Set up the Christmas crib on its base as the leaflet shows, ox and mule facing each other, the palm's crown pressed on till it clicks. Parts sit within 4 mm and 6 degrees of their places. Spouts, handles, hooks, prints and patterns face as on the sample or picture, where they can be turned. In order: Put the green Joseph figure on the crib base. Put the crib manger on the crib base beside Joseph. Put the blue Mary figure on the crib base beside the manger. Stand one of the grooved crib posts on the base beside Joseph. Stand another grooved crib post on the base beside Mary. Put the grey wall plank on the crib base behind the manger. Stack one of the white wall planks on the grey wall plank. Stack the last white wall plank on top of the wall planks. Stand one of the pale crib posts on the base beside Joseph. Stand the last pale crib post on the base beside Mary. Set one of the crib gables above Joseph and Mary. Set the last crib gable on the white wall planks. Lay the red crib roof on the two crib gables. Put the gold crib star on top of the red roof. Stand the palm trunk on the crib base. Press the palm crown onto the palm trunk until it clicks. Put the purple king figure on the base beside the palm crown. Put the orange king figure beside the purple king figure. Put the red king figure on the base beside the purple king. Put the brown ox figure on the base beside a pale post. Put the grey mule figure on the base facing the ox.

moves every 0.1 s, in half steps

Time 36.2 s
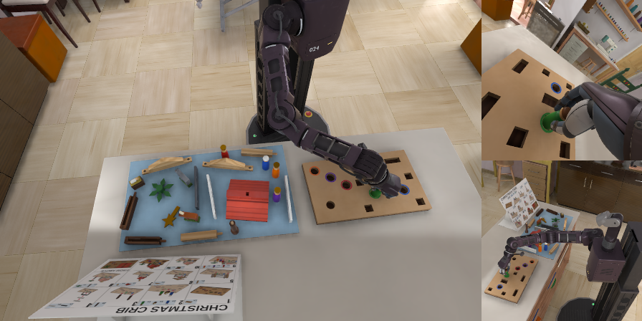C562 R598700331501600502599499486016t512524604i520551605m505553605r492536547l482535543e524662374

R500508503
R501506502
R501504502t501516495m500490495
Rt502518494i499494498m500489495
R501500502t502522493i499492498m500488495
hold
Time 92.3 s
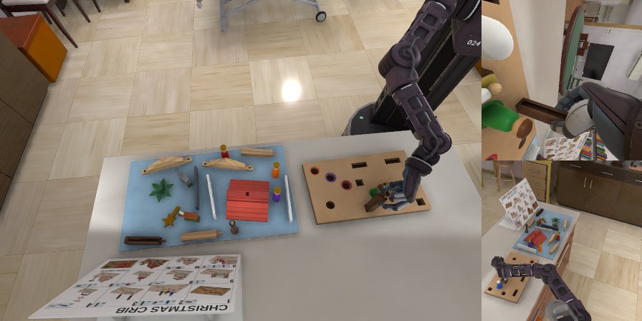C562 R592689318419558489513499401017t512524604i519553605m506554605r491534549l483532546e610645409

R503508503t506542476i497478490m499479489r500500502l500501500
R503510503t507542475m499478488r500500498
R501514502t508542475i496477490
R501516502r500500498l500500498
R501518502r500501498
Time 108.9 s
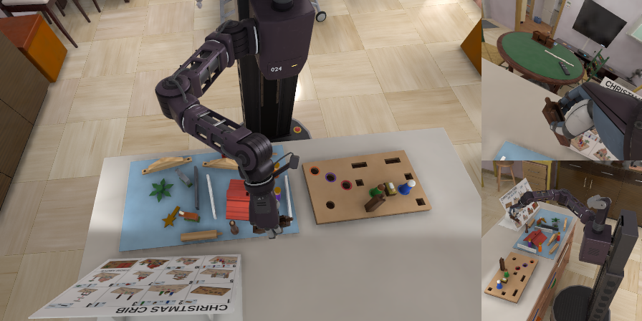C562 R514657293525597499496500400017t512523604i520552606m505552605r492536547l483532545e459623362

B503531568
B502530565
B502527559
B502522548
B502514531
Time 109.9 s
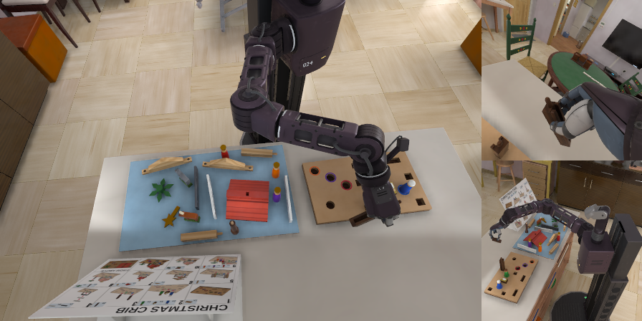C562 R576657300524597506523500403017t512523604i520552606m505552605r492536547l483532545e500623352

hold
hold
hold
R524498514502502490500
R551498525504504479500
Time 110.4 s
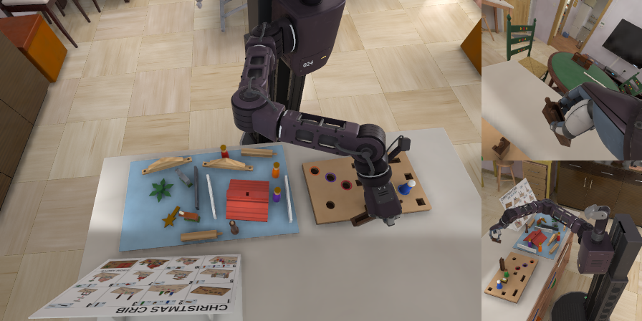C562 R578657301526596506522500403017t512523604i520552606m505552605r492536547l483532545e501623352

R574500535505504471500
R585500539506504467500
R592500541507506464500
R594500540506506462500e536520494
R594502543506506462500e537520496
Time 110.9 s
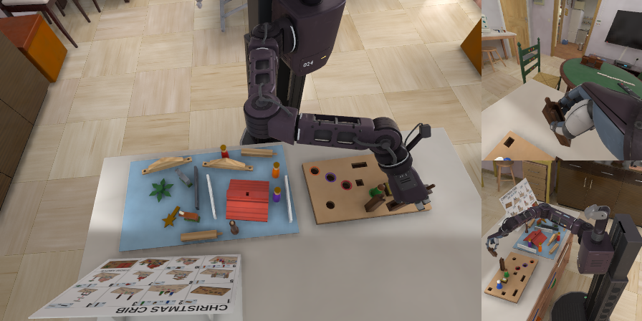C562 R601657311553584509518500402017t512523604i520552606m505552605r492536547l483532545e509628350

R591506543506506462500
R589518541504506463500
R587534538505504465500
R575560532505504471500
R558580528502504478500e535576508
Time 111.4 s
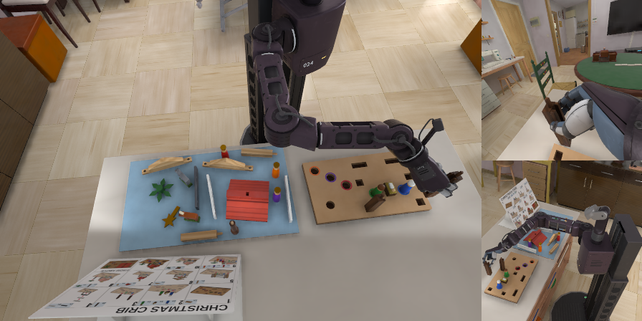C562 R624664321577563511514500401017t512523604i520552606m505552605r492536547l483532545e520640350

R535588518500504484500e526570510
R519584511
R507570505499500496500
R500552503
R498528501500500500500
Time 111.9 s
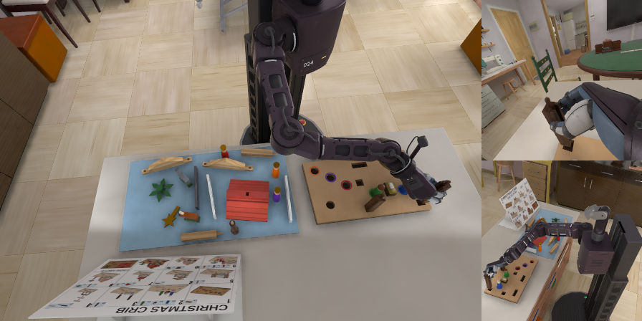C562 R629683323581557510512500401017t512523604i520552606m505552605r492536547l483532545e524655353

hold
hold
hold
hold
R501502502503502500500
R502508499504504499500
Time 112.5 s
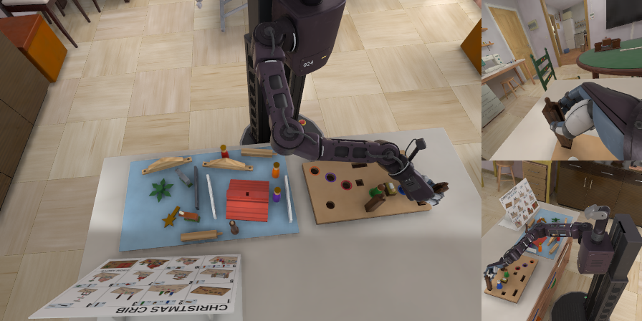C562 R629685323581557510512501401017t512523604i520552606m505552605r492536547l483532545e524656353

R502510499
R501510502502500499500
R501510502
R501510502500500500500
R500510503
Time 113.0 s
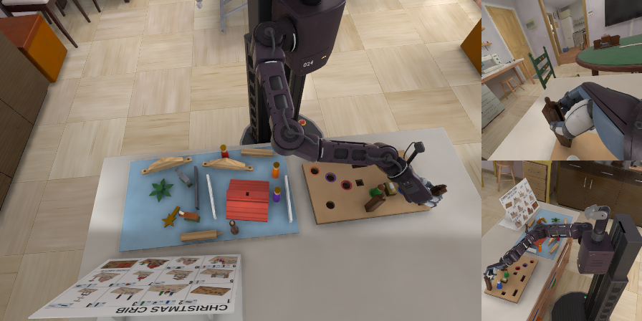C562 R629688322582556510511502401017t513523604i520552606m505552605r492536547l483532545e525658354

R500510503
R501512502
R501498502
hold
hold
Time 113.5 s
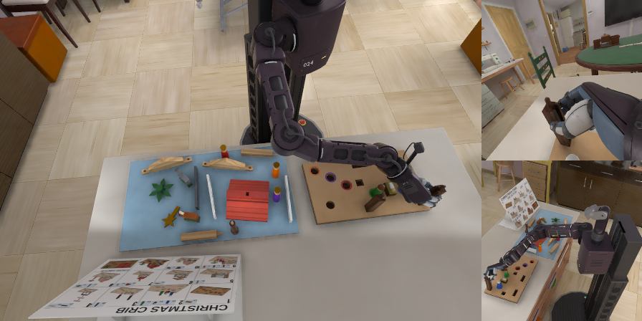C562 R629688322582557510511503401017t512523604i520552606m505552605r492536547l483532545e525659354

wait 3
R500500503t501511497i499494498m500496498r500498508l499501505
R500504503t503528490i498486495m499488495r500498506l499502503
R501508504t506541478i496478490m499480489r500499502l500502501
R503512503t506544474i496476488m498478487l501501498
R501516502
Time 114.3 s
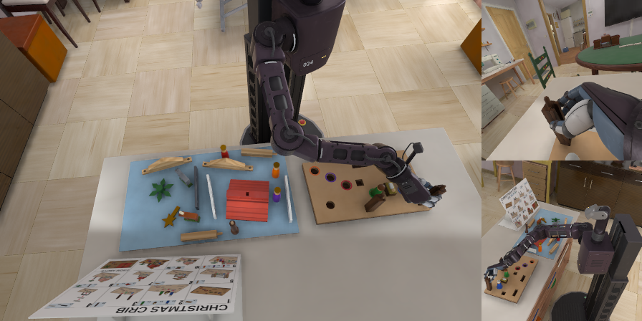C562 R629689323582556510511502401016t513524604i521552606m505552605r492534551l482533547e525659354

R501518502r500500498l500500498
R501520502i495476488m498478488r500500498l500500498
R501522502
R501522502r500501498l500501498
R501522502
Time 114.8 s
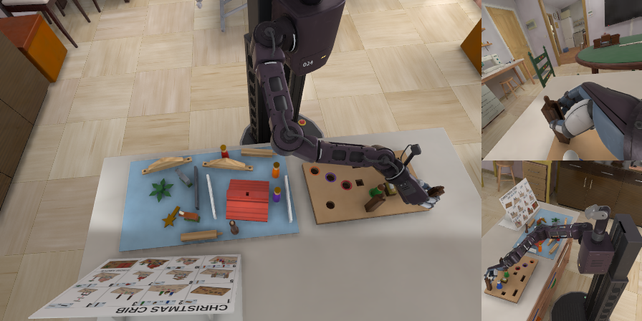C562 R629691323582556510511502401016t514524604i522552606m506552605r492535549l482534544e525661355

R501524502
R503500500500500500500
R503500500501500502500t505543474i494476489r500501499l500501499
hold
hold
hold
